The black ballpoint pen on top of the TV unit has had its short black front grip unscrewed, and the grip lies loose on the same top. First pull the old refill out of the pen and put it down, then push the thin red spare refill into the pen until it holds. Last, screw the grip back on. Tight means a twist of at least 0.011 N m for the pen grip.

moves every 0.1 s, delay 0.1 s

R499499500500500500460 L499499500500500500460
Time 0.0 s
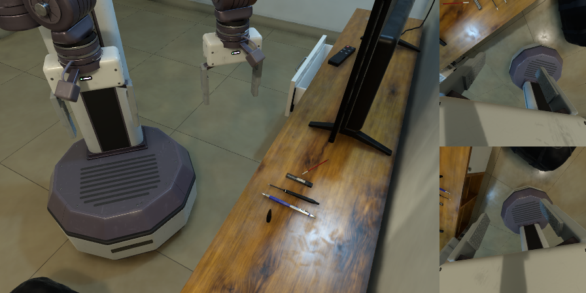C545 R446599361500600500404500473104e383533400 L506608397500600500404500473104e457537451

R497499495499501498460 L503495498499497499460
R494499486497502495460 L508489495496493497460
R488498473493504491460 L517479490494486495460
R483497460490506487460 L525468485492478494460
R477494450488506485460 L531461481492473495467
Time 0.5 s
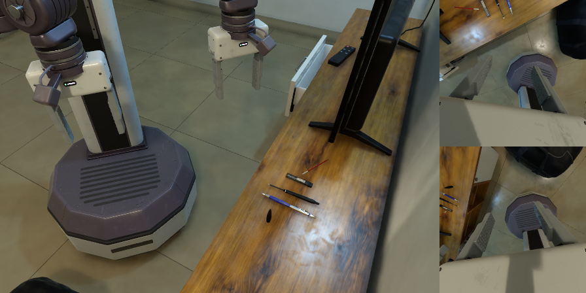C545 R442599353509599493403507477075e378534400 L512601393505600494409502458073e456537450

R474489445486506486460 L532459481495471498500
R471484444483506487464 L532460483500471503500
R469480446482505489500 L530461485504472507500
R466476448482504491500 L525466488506477508500
R466473453482504493500 L515476492505484507500
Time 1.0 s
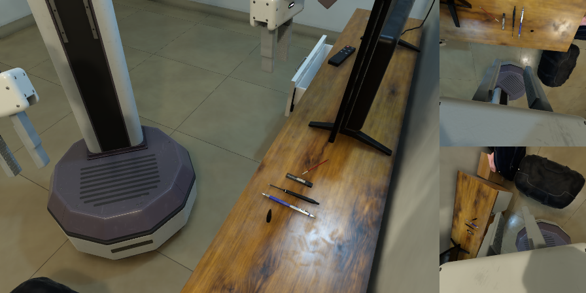C545 R427591324529589464405524482030e357535396 L528580384505600495442499419044e466537436

R467471457482503494500 L507486497503491504500
R470470460482501494500e465491491 L502494500502497502500
R488476466485498491500e479492490
R515487475489492489500 L500500501500500500500
R542498486494486487500 L500500500
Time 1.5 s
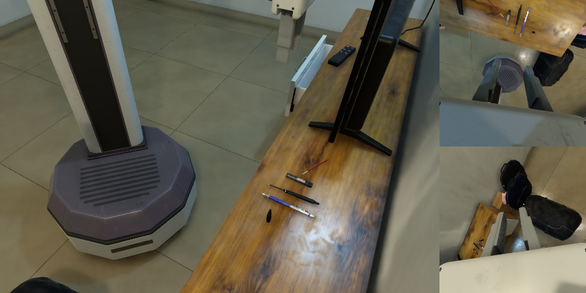C545 R416578303540570440408531475026e339531392 L531575382500600500452500412044e475535429

R560504494497482486500
R567504503500480484500
R565500511503480482500
R560493519506480479500
R558485526510479476500
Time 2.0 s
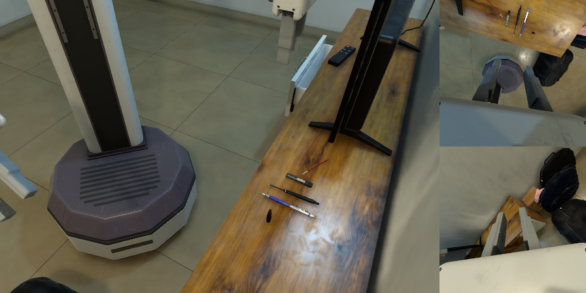C545 R450578303578549461438557446026e355528378 L531576382500600500452500412044e475535429

R551476529513480475500
R542467529516483474500
R530461527519486475500
R520457523519488477500
R513461519516490481500
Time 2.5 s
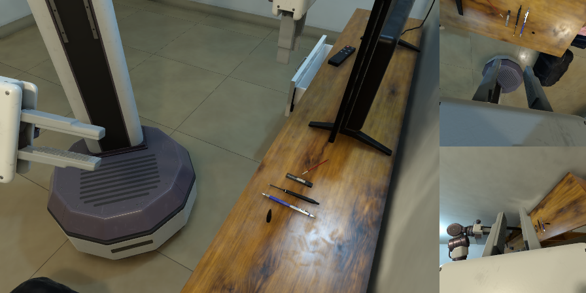C545 R469564315598517493482586453026e367522366 L531576382500600500452500412044e475535429

R508471514512493487500
R504482509507496492500 L499499501
hold
R499497502501499499500
hold
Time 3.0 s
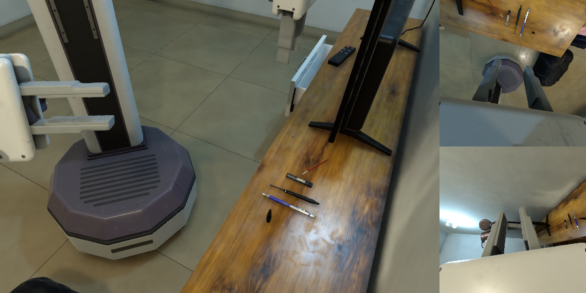C545 R472554319600500503501594466026e373516360 L531576382500600500452500412044e475535429

hold
R499499502
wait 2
R498498503 L499498501
R498497504
R498498503 L498499501
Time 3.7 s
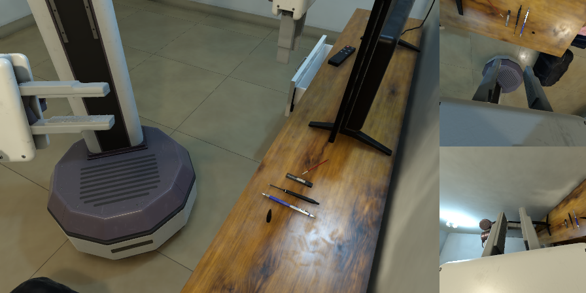C545 R472554319600500503501594466026e373516360 L531576382500600500452500412044e475535429

hold
L499499501
hold
R499500501e499501499 L499500501
R499503501e499505499 L499504501e501505499
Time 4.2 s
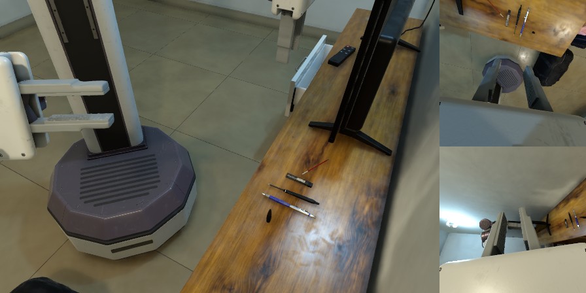C545 R472554319600500503501594466026e372517360 L531576382500600500452500412044e475535429

R499507501e500508499 L499508501e501509499
R499510502e502511499 L499511500e501512499
R499515501e502515499 L499515500e501516499
R499519501e502518498 L499519500e501520499
R499522501e503519497 L499522501e501522499
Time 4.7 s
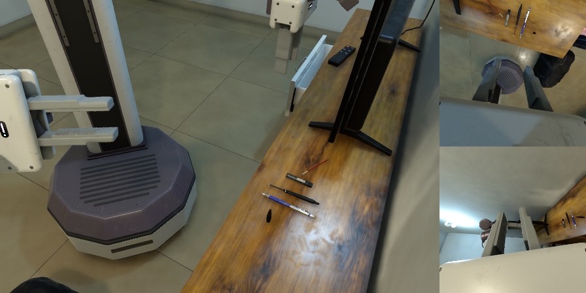C545 R472560320600500503501594466026e372522361 L531582382500600500452500412044e475540429

R499525501e505518496 L499525501e501522500
R499525501e505517496 L499526501e501522500
R499522501e504518497 L500524501e501521500
R499520502e502519498 L500520500e501521499
R499519501e502520499 L499519500e501521499
